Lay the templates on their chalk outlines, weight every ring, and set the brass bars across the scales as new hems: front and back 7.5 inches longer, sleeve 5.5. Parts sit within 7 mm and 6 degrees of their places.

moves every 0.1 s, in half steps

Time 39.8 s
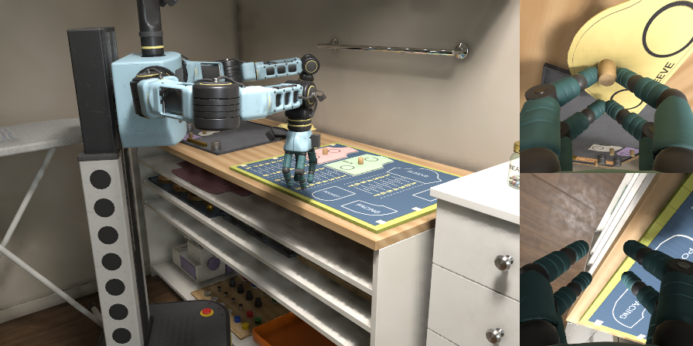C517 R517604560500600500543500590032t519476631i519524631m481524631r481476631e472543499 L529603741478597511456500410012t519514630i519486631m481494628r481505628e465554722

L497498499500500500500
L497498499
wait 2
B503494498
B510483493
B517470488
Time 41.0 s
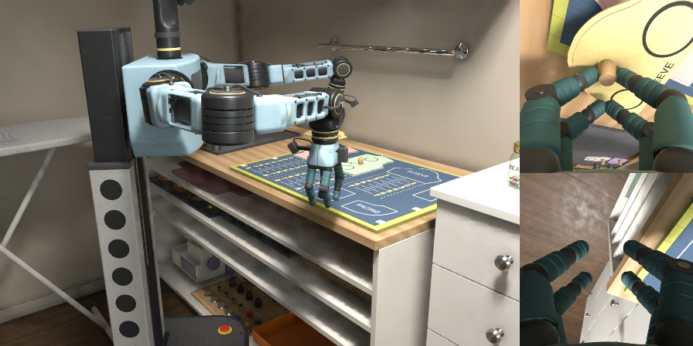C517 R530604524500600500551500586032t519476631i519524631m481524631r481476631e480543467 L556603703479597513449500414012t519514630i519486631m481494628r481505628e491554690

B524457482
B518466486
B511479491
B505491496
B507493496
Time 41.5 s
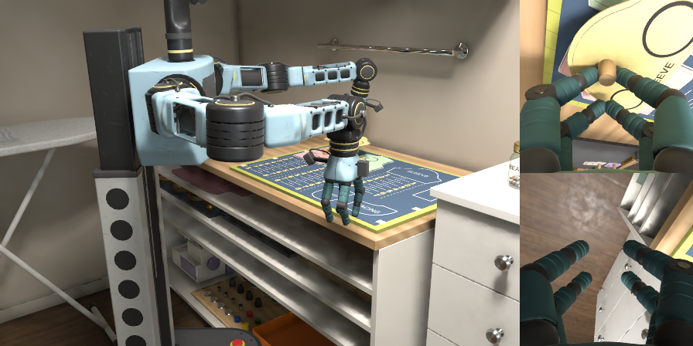C517 R536604504500600501554499584032t519476631i519524631m481524631r481476631e483543449 L569602682479597514445501416012t519514630i519486631m481494628r481505628e504554672

B515485492
B525473487
B533463482
B538457478
B541454477
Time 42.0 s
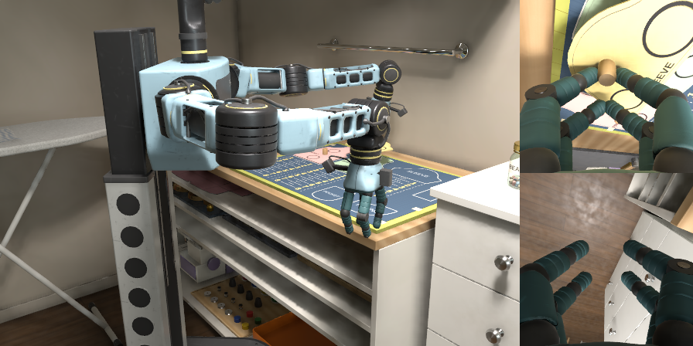C517 R545604484500600501558500581032t519476631i519524631m481524631r481476631e489543432 L588603660480597515441500419012t519514630i519486631m481494628r481505628e522554652

B541455478
B538459479
B532465482
B524474486
B514484492
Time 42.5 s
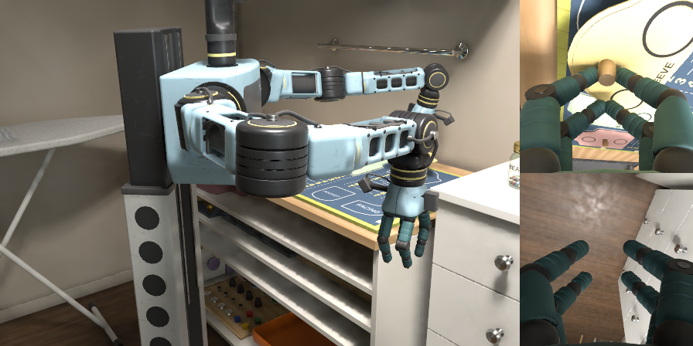C517 R556605455500600501564500577032t519476631i519524631m481524631r481476631e496543407 L611603627481597517435501424012t519514630i519486631m481494628r481505628e544554625

hold
hold
hold
hold
hold
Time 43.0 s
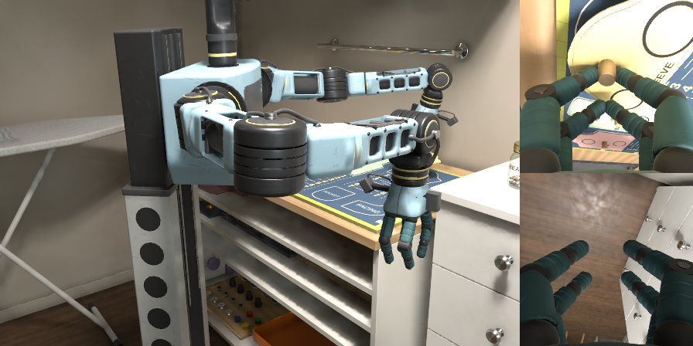C517 R556604454500600500564500577032t519476631i519524631m481524631r481476631e496543405 L612603626481597516435500424012t519514630i519486631m481494628r481505628e545554623

hold
hold
hold
hold
hold
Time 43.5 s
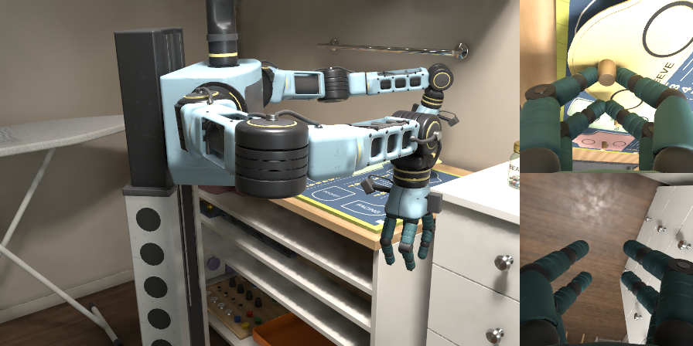C517 R556604453500600500564500576032t519476631i519524631m481524631r481476631e496543405 L612603626481597516435500424012t519514630i519486631m481494628r481505628e546554623

hold
L502522496
L507546495500498500500
L502564499
L495562503
L492548506
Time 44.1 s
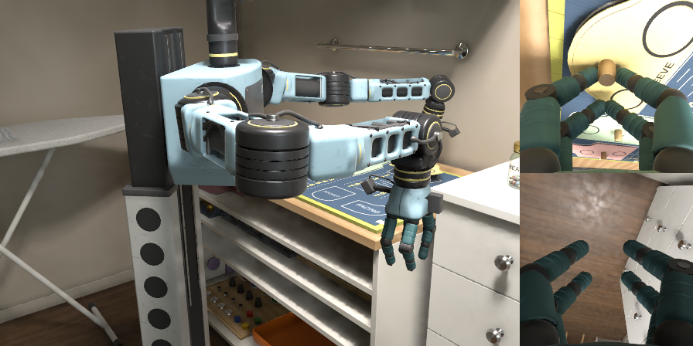C517 R556604453500600500564500576032t519476631i519524631m481524631r481476631e496543405 L613612625481597516436500423012t519514630i519486631m481494628r481505628e546557621

L493530505t500490497i500516493m500510495r500490495
L496516501t500497499i500506498m500503499r500497499
Lt500501500i500499500m500499500r500501500
Lt500503500i500497500m500497500r500503500
Lt500505500i500495500m500495500r500505500
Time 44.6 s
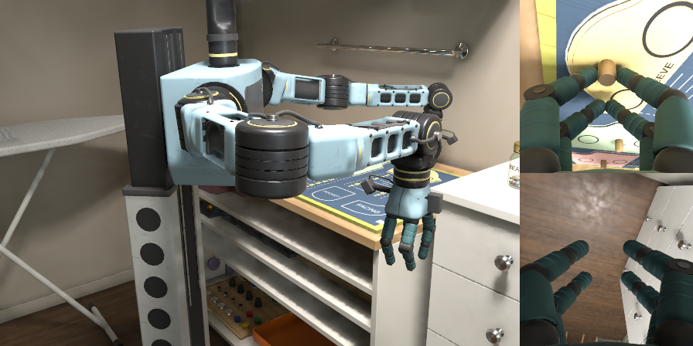C517 R556604453500600500564500576032t519476631i519524631m481524631r481476631e496543405 L612617626481597516436500424016t519516630i519484631m481492629r481506628e546559621

hold
Lt500502500m500493501r500508501
Li500498500m500493501r500508502
Lm500493502r500508502
Lr500506502
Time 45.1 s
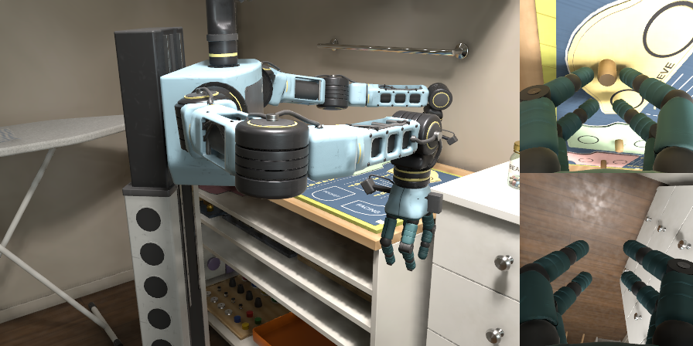C517 R556604453500600500564500576032t519476631i519524631m481524631r481476631e496543405 L612617626481597516436500424023t519520631i519480631m481483630r481516630e546559621

Lt500501500m500496501r500505501
hold
hold
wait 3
L496500501
hold
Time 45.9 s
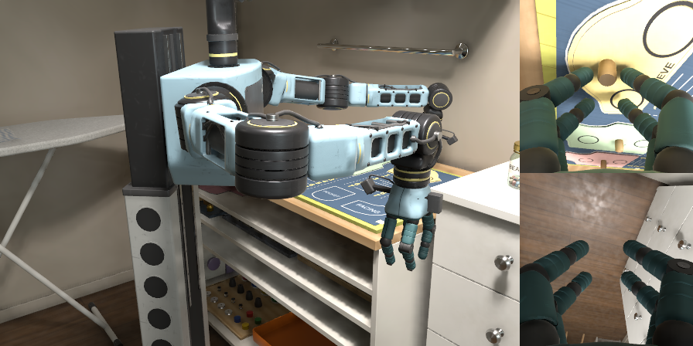C517 R556604453500600500564500576032t519476631i519524631m481524631r481476631e496543405 L612617626481597516436500424024t519521631i519480631m481480631r481520631e546559621

hold
hold
R496500501 L497492499
R493500500 L497484499
R487498502 L497468499
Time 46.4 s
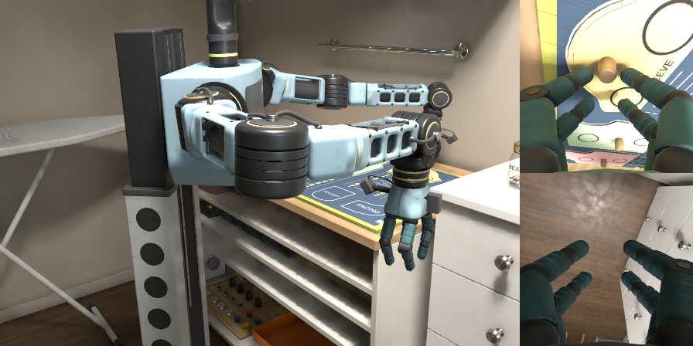C517 R556604453500600500564500576032t519476631i519524631m481524631r481476631e496543405 L612616626481597516436500424024t519521631i519480631m481480631r481520631e546559622

R482498502 L497454502
R478498503 L493442507498506501500
R478500503 L487442516497514499500
R481500501 L474458532493528500500
R487500502 L462478550490540500500
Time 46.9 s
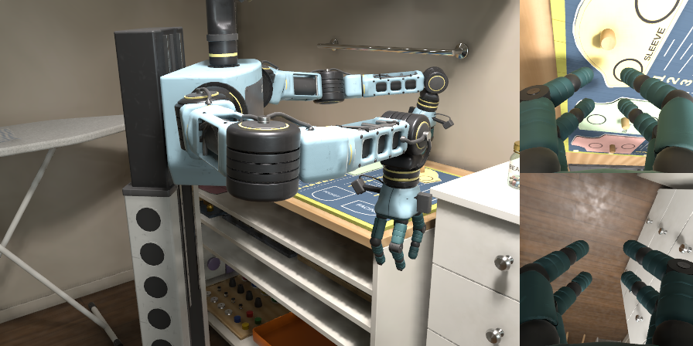C517 R552604454500600500564500577032t519476631i519524631m481524631r481476631e494544404 L609605630483597516428499431025t519521631i519480631m481480631r481520631e543556626

L450492566487552502500
R496498501 L446498573487558502500
L445496576487562502500
L445496576488562501500
L445496576488562501500
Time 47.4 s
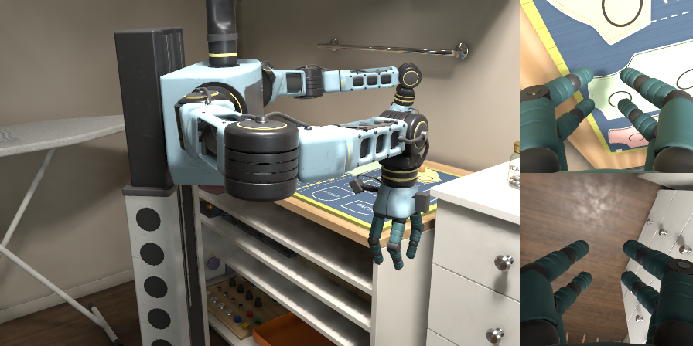C517 R551604454500600500564500576032t519476631i519524631m481524631r481476631e493544404 L598605646489599513405493469025t519521631i519480631m481480631r481520631e529554640

L443496576490562500500
L443496576490562500500
L444496574490562500500
L445496576492564498500
L445496576492564498500
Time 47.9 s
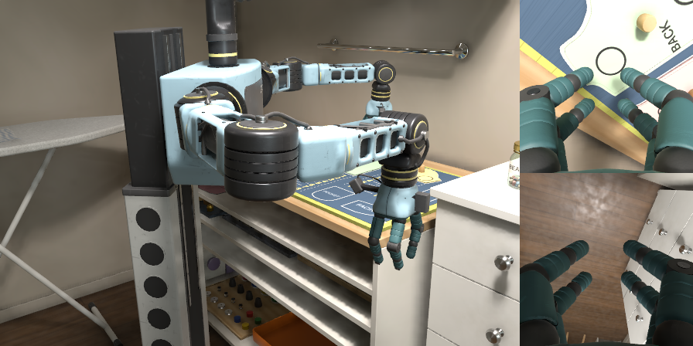C517 R551604454500600500564500576032t519476631i519524631m481524631r481476631e493544404 L587604663495599509402494517025t519521631i519480631m481480631r481520631e515549648

L445496576493564497500
L444496574495564496500
L444496574495564496500
L444496574497562495500
L448496572497560495500
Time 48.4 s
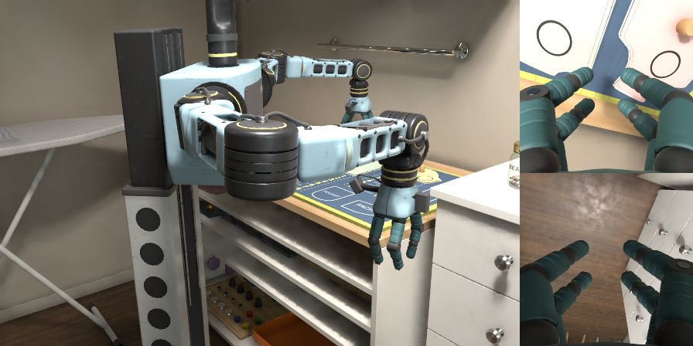C517 R551604454500600500564500576032t519476631i519524631m481524631r481476631e493544404 L577604678501600506418498557025t519521631i519480631m481480631r481520631e503542652

L452496564498554497500e469488504
L462496550499544498500e479496502
L474496532501530497500e485502503
L485498517e493498500
Le498500501
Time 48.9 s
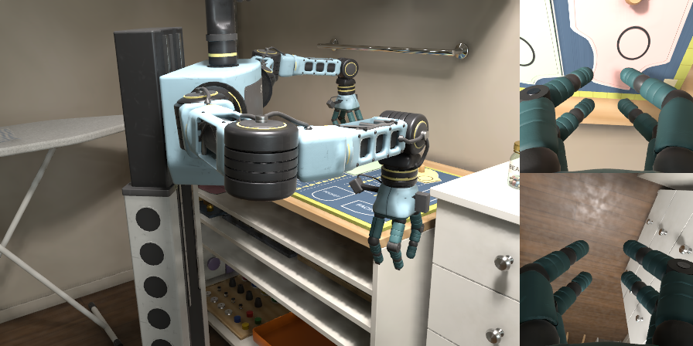C517 R551604454500600500564500576032t519476631i519524631m481524631r481476631e493544404 L569604688505600504439500579025t519521631i519480631m481480631r481521631e498541653

hold
hold
hold
R497500499 B499501501
B494506508
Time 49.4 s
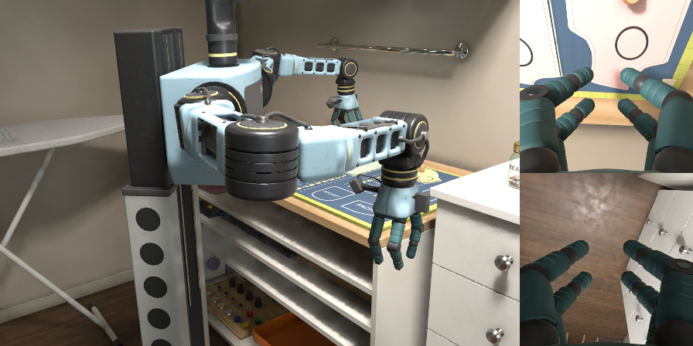C517 R551604455500600500564500577032t519476631i519524631m481524631r481476631e493544404 L569604689505600504439500579025t519521631i519480631m481480631r481520631e498541653

B485516520
B474528534
B465537545
B460541551
B460541551
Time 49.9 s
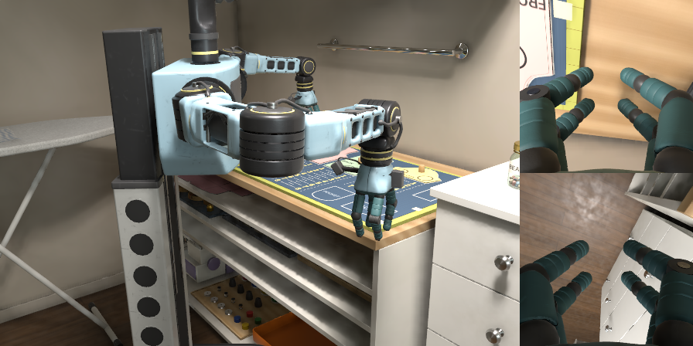C517 R547604488500600500553500585032t519476631i519524631m481524631r481476631e497544425 L531604722505600504428500569025t519521631i519480631m481480631r481521631e470540673

B463538547
B471531538
B481520526
B491509512
B496509510
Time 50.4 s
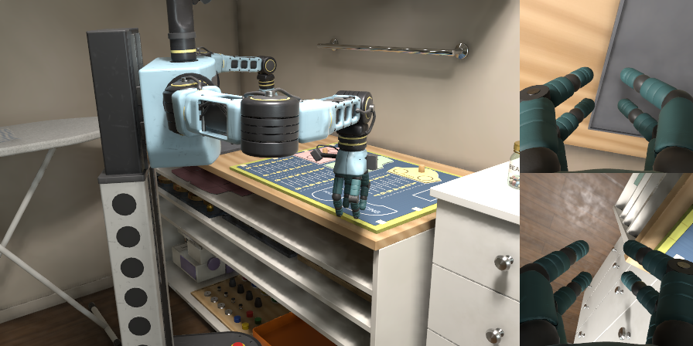C517 R542604509500600500544500590032t519476631i519524631m481524631r481476631e498544446 L502604741504600505422501562025t519521631i519480631m481480631r481521631e442540688

B495519518
B490534532
B485546543
B482553550
B481554551
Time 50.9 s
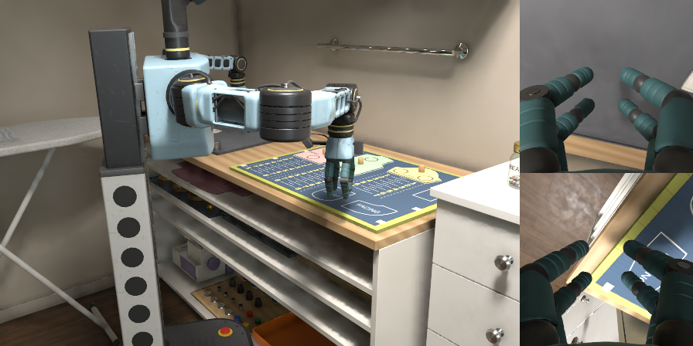C517 R539604545500600500531500595032t519476631i519524631m481524631r481476631e504544472 L467604768503600505414500550025t519521631i519480631m481480631r481521631e419541705

B483550548
B486542540
B490531529
B495517516
hold
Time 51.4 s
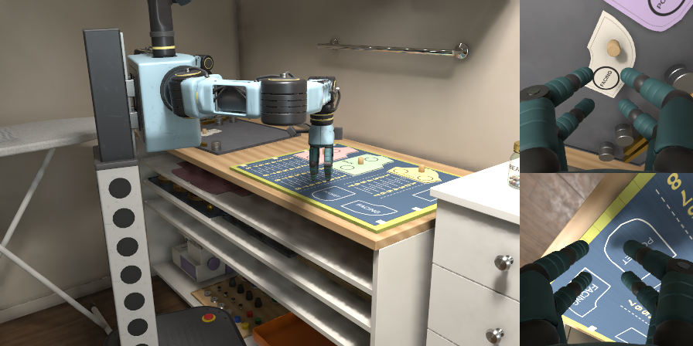C517 R533604572500600500520500598032t519476631i519524631m481524631r481476631e506544499 L437604787503600506409501541025t519521631i519480631m481480631r481521631e392540720

hold
hold
hold
hold
hold
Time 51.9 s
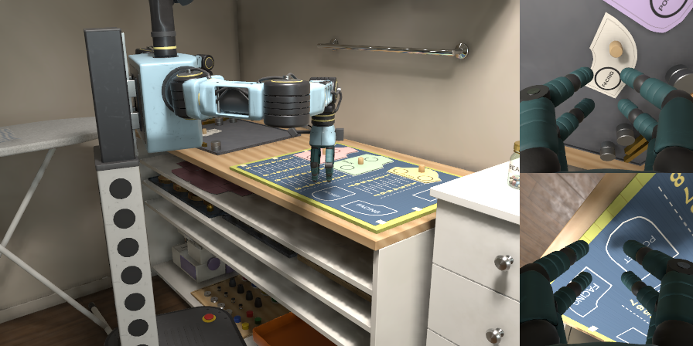C517 R533604571500600500520500598032t519476631i519524631m481524631r481476631e507544499 L438604786503600506409500541025t519521631i519480631m481480631r481521631e392541720

hold
hold
L487522495500496500500
L474550494500492500500
L475566495
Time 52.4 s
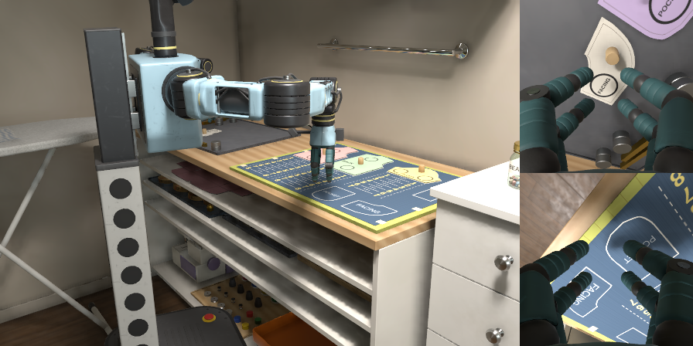C517 R533604571500600500520500598032t519476631i519524631m481524631r481476631e507544500 L435609785502600506408500538025t519521631i519480631m481480631r481521631e392540720

L486564497t500496500i500505500m500504500r500496500
L497550499
L500534500i500505500m500504500r500496500
L499516498t500496500i500505500m500504500r500496500
Li500505500m500504500r500496500
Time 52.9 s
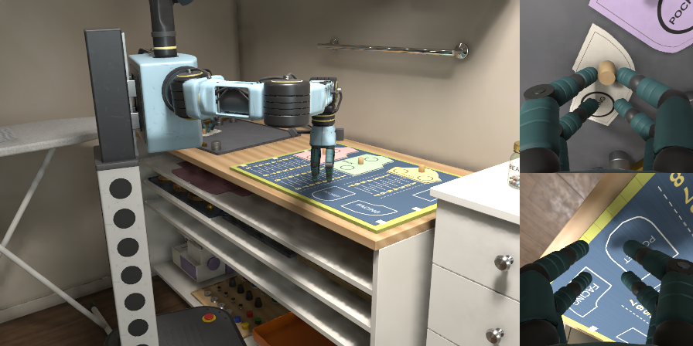C517 R533604571500600500520500598032t519476631i519524631m481524631r481476631e507544500 L435618786502600506407500537015t519516631i519485631m481484631r481516631e393542721

Lt500501500i500500499m500504500r500496500
Li500500499m500504500r500496500
Lm500504500r500496500
Lt500496499i500507498m500504498r500496498
Lt500490497i500515495m500511495r500489495
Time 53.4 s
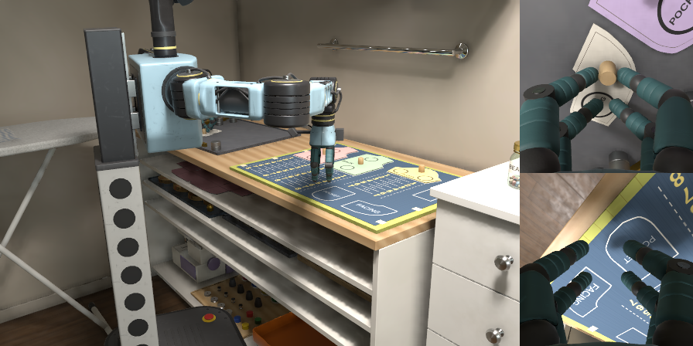C517 R533604571500600500520500598032t519476631i519524631m481524631r481476631e507544500 L435618786502600506407500537014t519517631i519486631m481490630r481510630e393542721

Lt500486495i500522491m500517491r500483491
Li500521490
Lt500486495
hold
R496500498 L499492498
R493500497 L499484498
R488500493 L498466497
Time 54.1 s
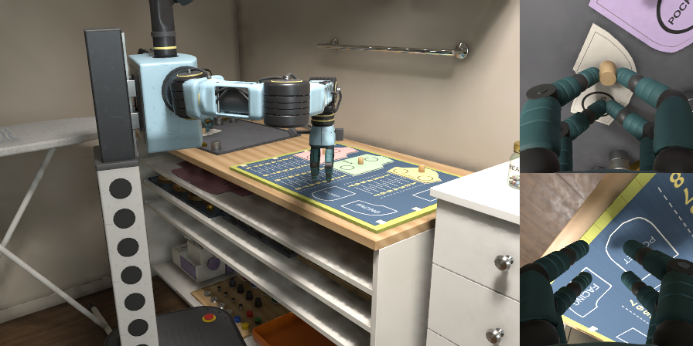C517 R533604571500600500520500598032t519476631i519524631m481524631r481476631e507544499 L435617786502600506407500537012t519515630i519487631m481494628r481506628e393542721

R483498492 L499450496
R480498492 L505438487500496500500
R480498492 L516436470500490500500
R483500492 L533452441500482500500
R488500493 L551474412500474500500
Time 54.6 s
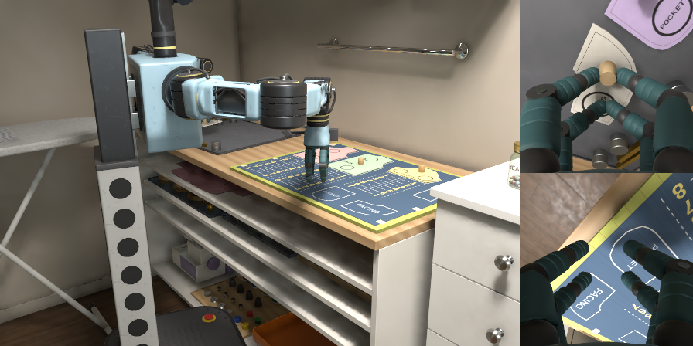C517 R529604570500600500520500598032t519476631i519524631m481524631r481476631e505544498 L437606781502600506406500533012t519515630i519487631m481494628r481506628e389538719

L566490387500468500500
L577496372499464498500
L580498365499462498500
L580500363497460499500
R498500497 L580500363497460499500e521516513
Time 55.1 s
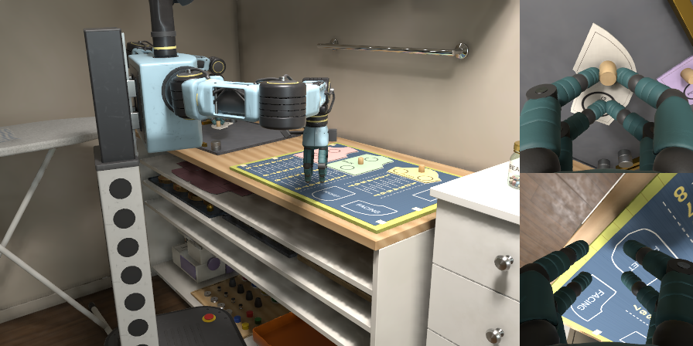C517 R529604570500600500520500598032t519476631i519524631m481524631r481476631e505544497 L453605755500600508400500507012t519515630i519487631m481494628r481506628e386535717

L580500363497460499500e530526519
L583498363498460497500
L583498363499460498500
L582498361499460498500
L580498363499460498500
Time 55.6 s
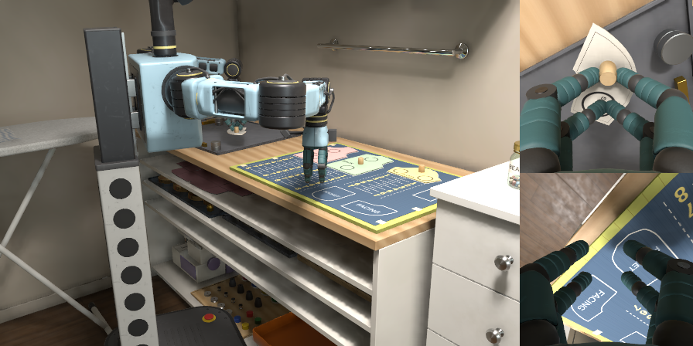C517 R529604570500600500520500598032t519476631i519524631m481524631r481476631e504544497 L471605726498600507403500476012t519515630i519487631m481494628r481506628e396542722

L580498363497460499500
L582500364497460499500
L582498364499460498500
L580498365499460498500
L580498365499460498500
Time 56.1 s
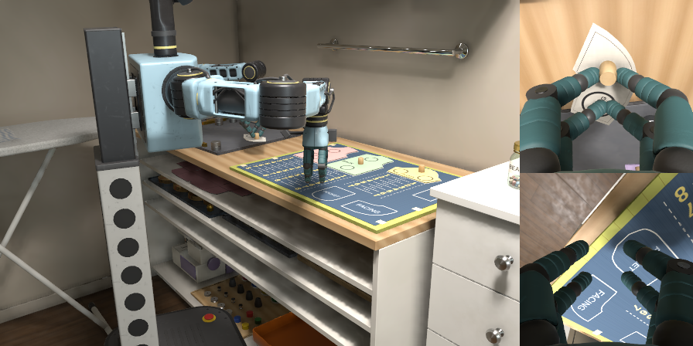C517 R529604570500600500520500598032t519476631i519524631m481524631r481476631e504544497 L489604696496600506414500448012t519515630i519487631m481494628r481506628e421555724

L579498364499460498500
L580498365499460498500e640538450
L579498364499460498500e636514441
L578498366499460498500e631494432
L578498366501460497500e622482424
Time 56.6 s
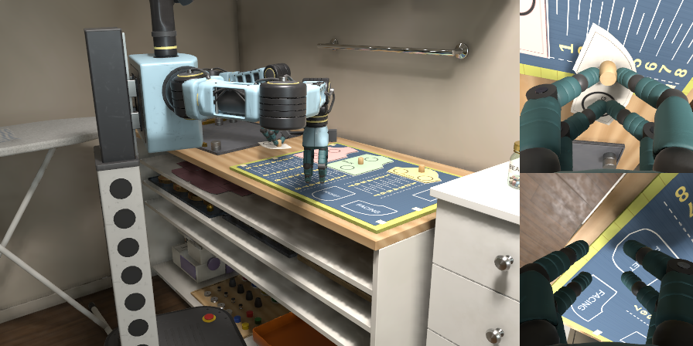C517 R529604569500600500520500598032t519476631i519524631m481524631r481476631e504544497 L505604669495600505431500427012t519515630i519487631m481494628r481506628e452561713

L578498366501460497500e613482413
L581498367499460496500
L581498367498460497500
L579498368498460497500
L576498373498462497500
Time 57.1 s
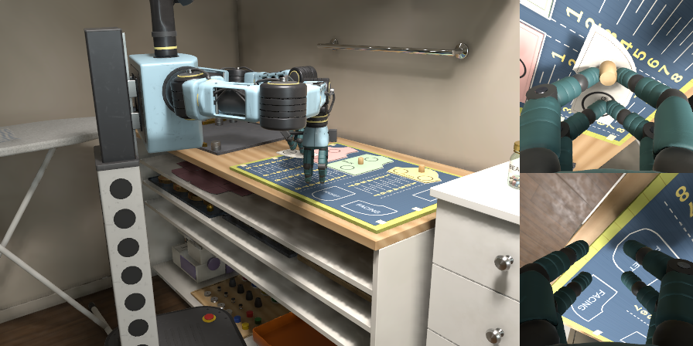C517 R529604569500600500520500598032t519476631i519524631m481524631r481476631e504544497 L524604637494600504459501409012t519515630i519487631m481494628r481506628e476559690

L569500385498464497500
L554500409498472497500
L538500438498480497500
L520498469
hold
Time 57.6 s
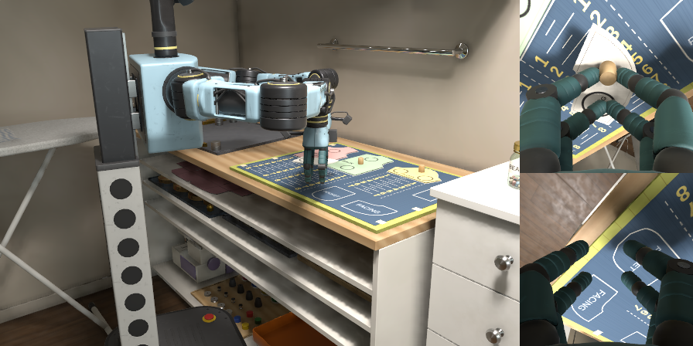C517 R529604569500600500520500598032t519476631i519524631m481524631r481476631e504544497 L536604618493600502478501403012t519515630i519487631m481494628r481506628e484557669

hold
hold
hold
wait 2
R498498504 L497500502
R496498505 L498500504
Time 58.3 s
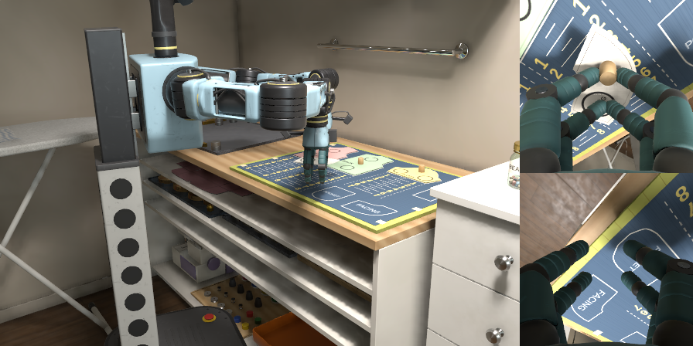C517 R529604569500600500520500598032t519476631i519524631m481524631r481476631e504544497 L536604618494600501478500402012t519515630i519487631m481494628r481506628e484557669

hold
hold
hold
hold
B503494494
B507482484
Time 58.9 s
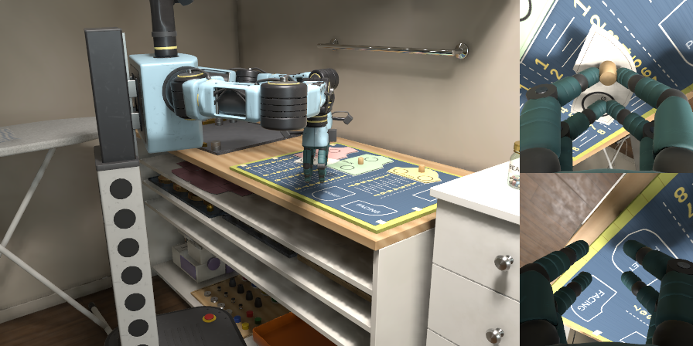C517 R529604569500600500521500598032t519476631i519524631m481524631r481476631e505544496 L537604618495600501477500403012t519515630i519487631m481494628r481506628e484557669

B512467472
B516455462
L502500492503500501500 B518448454
B519445451
B519446453
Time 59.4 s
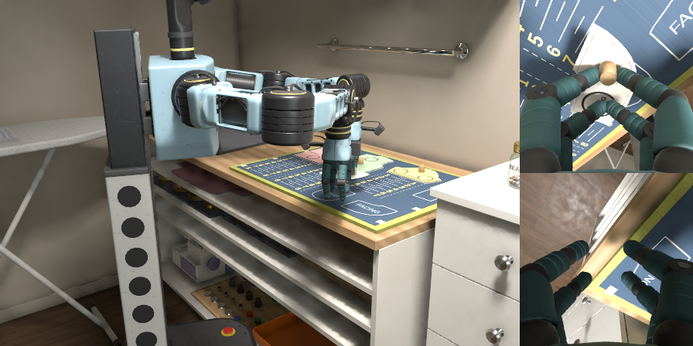C517 R539604534500600501534500594032t519476631i519524631m481524631r481476631e504544466 L553604581494600503464501407012t519515630i519487631m481494628r481506628e508557639

B517452458
B514461466
L496498505 B509474477
B504488490
hold
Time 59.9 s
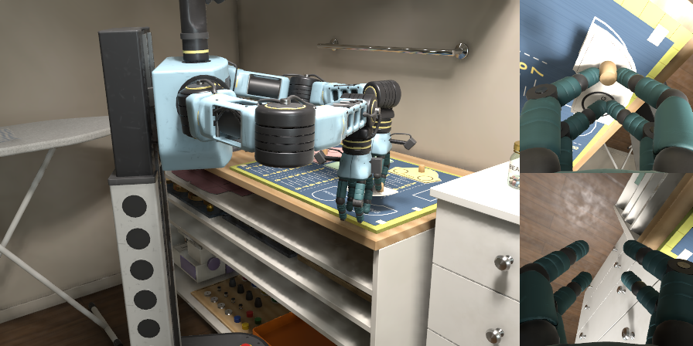C517 R543604506500600501544499590032t519476631i519524631m481524631r481476631e502544443 L562604551495600504454501411012t519515630i519487631m481494628r481506628e524557615

hold
hold
hold
hold
hold
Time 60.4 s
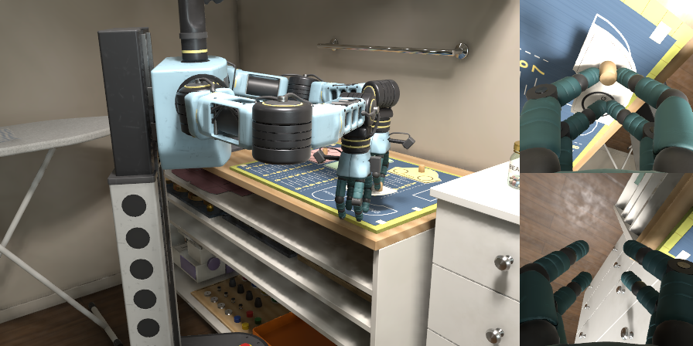C517 R543604507500600501544499590032t519476631i519524631m481524631r481476631e501544443 L562604552495600503455501411012t519515630i519487631m481494628r481506628e524557615

hold
L498520504
L499544503
L499560503
L498560504
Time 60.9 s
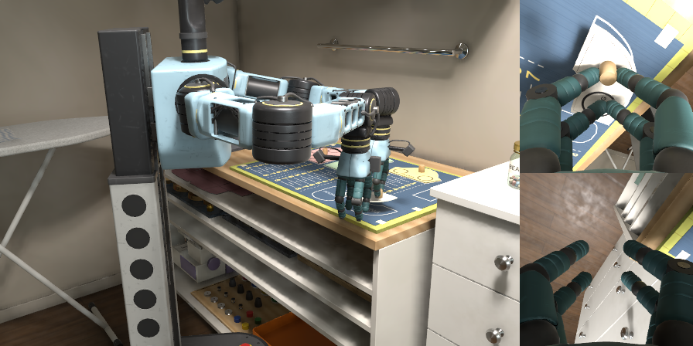C517 R543604507500600501544500590032t519476631i519524631m481524631r481476631e501544443 L562610553495600503455501411012t519515630i519487631m481494628r481506628e523560615

L495548503
L497532502t500490496i500516493m500509495r500491495
L497516502t500497499i500505498m500503499r500497499
L497506502t500501500i500499500m500499500r500501500
Lt500503500i500497500m500497500r500503500
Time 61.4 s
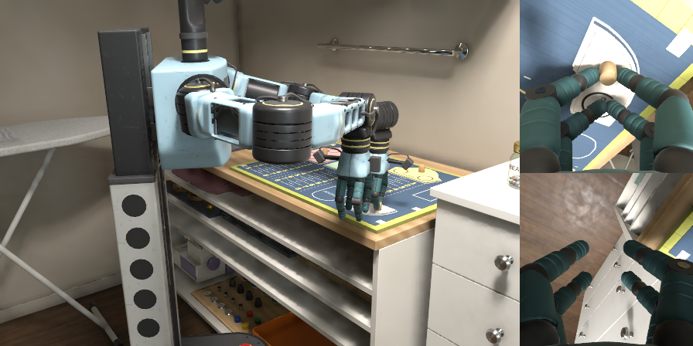C517 R543604507500600501544500590032t519476631i519524631m481524631r481476631e501544443 L562617553495600503455501411014t519516631i519486631m481493628r481507628e522564615

Lt500505500i500496500m500495500r500505500
L498500501
Lt500502500i500496500m500494501r500506501
Lm500493502r500507502
Li500497500m500492502r500508502
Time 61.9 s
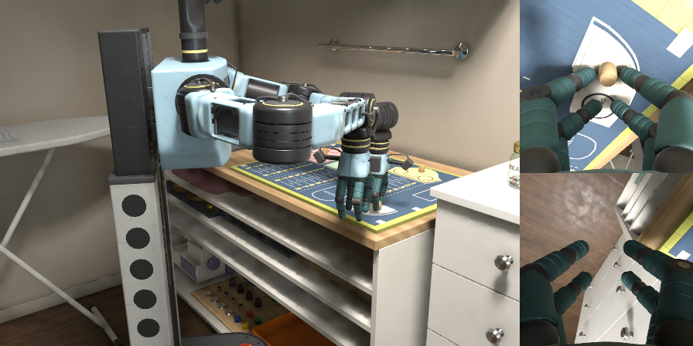C517 R543604507500600501544500590032t519476631i519524631m481524631r481476631e501544443 L562617553495600503455501411023t519521631i519481631m481487629r481513629e522564615

hold
Lm500495501r500505501
Lr500503501
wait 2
L498494501
L498484501
